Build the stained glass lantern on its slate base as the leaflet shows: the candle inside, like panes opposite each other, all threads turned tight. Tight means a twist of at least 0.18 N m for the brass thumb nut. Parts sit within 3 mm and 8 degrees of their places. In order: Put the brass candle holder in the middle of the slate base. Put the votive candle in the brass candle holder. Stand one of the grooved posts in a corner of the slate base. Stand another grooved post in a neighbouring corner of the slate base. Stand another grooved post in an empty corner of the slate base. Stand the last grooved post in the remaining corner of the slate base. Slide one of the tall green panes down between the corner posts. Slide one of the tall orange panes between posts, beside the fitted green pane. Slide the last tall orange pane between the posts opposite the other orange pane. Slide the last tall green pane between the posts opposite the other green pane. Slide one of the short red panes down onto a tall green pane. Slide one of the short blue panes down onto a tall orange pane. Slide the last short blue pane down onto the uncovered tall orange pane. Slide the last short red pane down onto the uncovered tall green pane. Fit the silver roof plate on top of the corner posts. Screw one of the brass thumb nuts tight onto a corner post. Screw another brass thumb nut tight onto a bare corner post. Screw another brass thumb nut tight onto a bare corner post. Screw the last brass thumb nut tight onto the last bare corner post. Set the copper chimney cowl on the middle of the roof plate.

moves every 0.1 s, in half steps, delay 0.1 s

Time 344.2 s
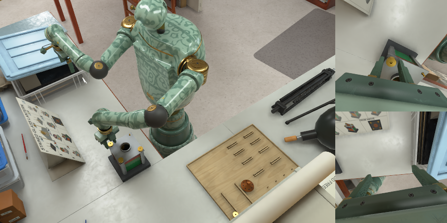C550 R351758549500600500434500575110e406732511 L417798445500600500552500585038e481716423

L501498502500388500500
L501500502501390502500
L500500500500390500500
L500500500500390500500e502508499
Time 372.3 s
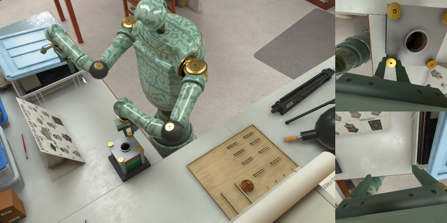C550 R351758549500600500434500575110e406732511 L440797460499600501404500473026e496730416

L500502500498610501500
L500502500500610500500
L501502502501610502500
L501502502499610503500
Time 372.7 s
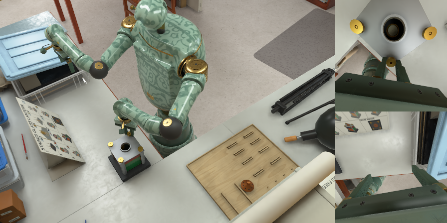C550 R351758549500600500434500575110e406732511 L440797460500600501414500551026e494724416

L501502502499612503500e489464502
L501502502500612500500
L500502500500610500500
L502502499500610500500
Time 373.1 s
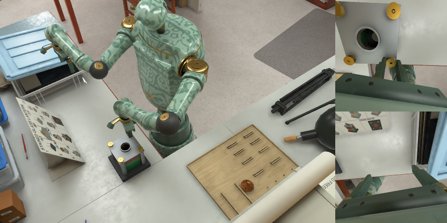C550 R351758549500600500434500575110e406732511 L440797460500600501480499598026e492716417

L502502499500610500500
L502502499500610500500
L502502499500610500500
L502502499500610500500
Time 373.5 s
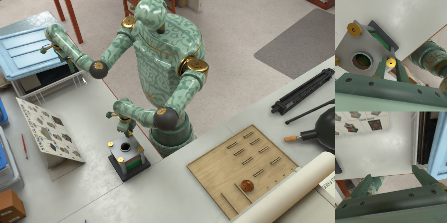C550 R351758549500600500434500575110e406732511 L440797460500600501558500581026e490711418

L502502499500612500500
L502502499501612502500
L502502499501610502500
L502502499498610501500
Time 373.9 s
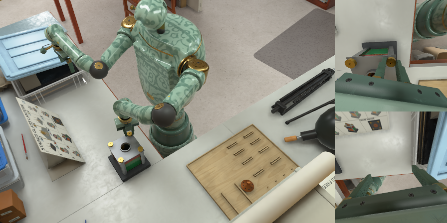C550 R351758549500600500434500575110e406732511 L440798461500600501599500512026e488706419

L502502499498610501500
L502502499498610501500
L502502499498610501500
L501502497500610500500
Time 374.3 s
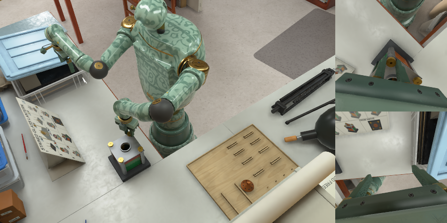C550 R351758549500600500434500575110e406732511 L440798461500600500576501435026e486702422

L501502497500610500500
L501502497500600500500
L501502497500562500500
hold
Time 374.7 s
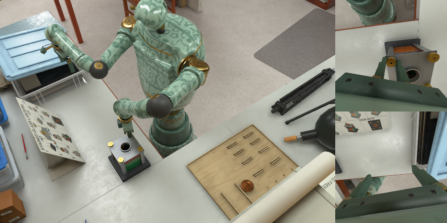C550 R351758549500600500434500575110e406732511 L440798461500600501511501401026e484699423

hold
hold
L500500500500500500500
hold
hold
hold
L500498500500500500500
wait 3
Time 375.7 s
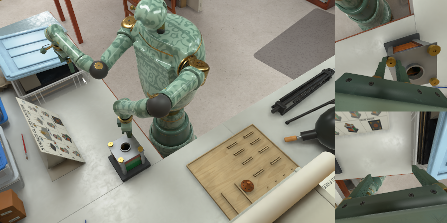C550 R351758549500600500434500575110e406732511 L440798461500600501507501400026e484699423

L500500500500466500512
L500500500500432500500
L502502499500410500500
L502500499500396500500
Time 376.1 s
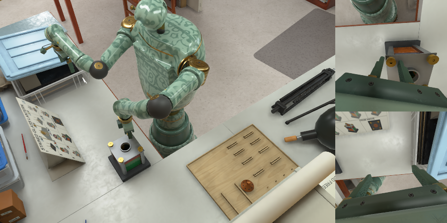C550 R351758549500600500434500575110e406732511 L440798460500600501547501412038e485701422

L501500502500390500500
L501500502500390500500
L500500500500390500500
L501500502500390500500
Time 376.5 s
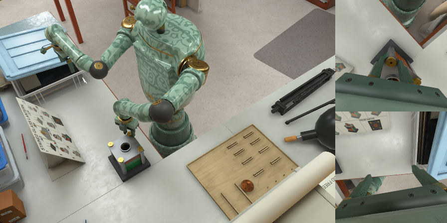C550 R351758549500600500434500575110e406732511 L440798460500600501597500475038e487705420

L500498500500390500500
L501498502500390500500
L500500500500390500500
L501500502500390500500
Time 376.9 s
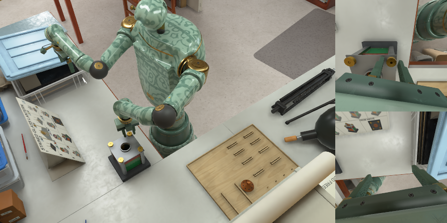C550 R351758549500600500434500575110e406732511 L440798460500600501584500555038e490711418

L501500502500390500500
L501500502500390500500
L500500500500390500500e507518496
L500500500499390498500
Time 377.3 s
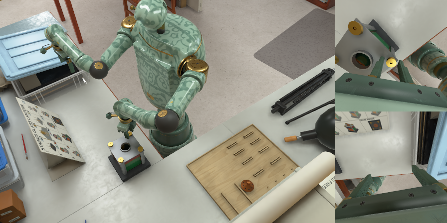C550 R351758549500600500434500575110e406732511 L440798460499600501516499599038e492716417

L500498500499392498500
L501498502500390500500
L501500502500388500500
L503500501500390500500
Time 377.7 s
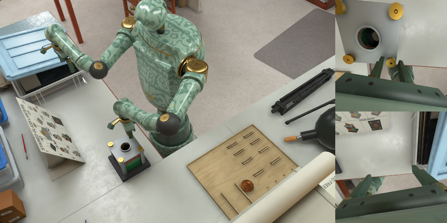C550 R351758549500600500434500575110e406732511 L440798460500600501439499579038e493722416

L500500500500390500500
L501500502500390500500
L501500502500388500500
L500500500500390500500
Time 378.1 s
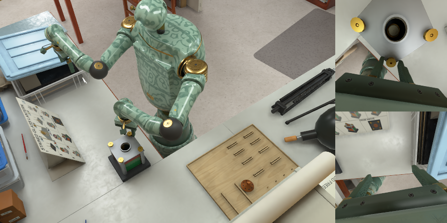C550 R351758549500600500434500575110e406732511 L440798460499600501400499508038e496729416

L500500500502392499500
L500498500502390499500
L501498502499390498500
L501500502499396498500
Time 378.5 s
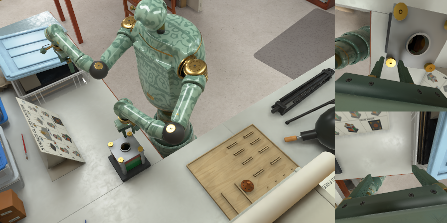C550 R351758549500600500434500575110e406732511 L440797460499600501426500432038e498736416

L499500503500426500500e503516505
L500500500500460500500
L501500502500482500500
L501500502
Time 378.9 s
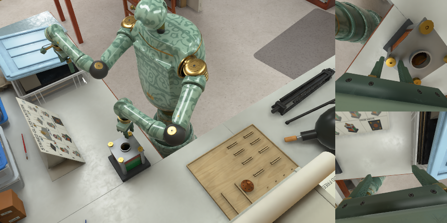C550 R351758549500600500434500575110e406732511 L440798460499600501457501410038e498738417

hold
hold
L500498500500534500462
L500498500500568500500
L500500500500590500500
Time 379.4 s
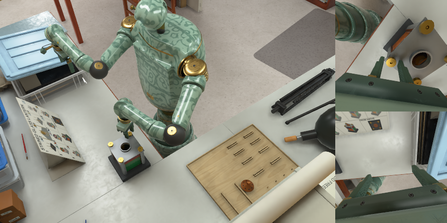C550 R351758549500600500434500575110e406732511 L440798460500600501443501418026e498736417

L500500500498602501500
L500500500498610501500
L500500500501612502500
L500500500501610502500
